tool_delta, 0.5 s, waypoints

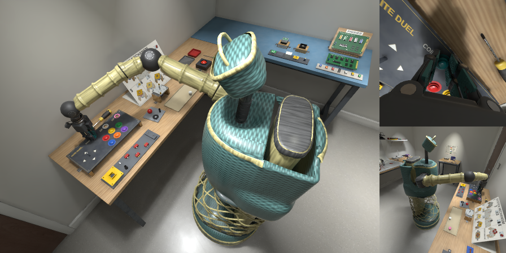R -637 910 662, 0 100 0, 5 0 100, 24. Base. Camera 980, -4 79 61, 100 5 0

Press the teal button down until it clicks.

R500500499500500500515
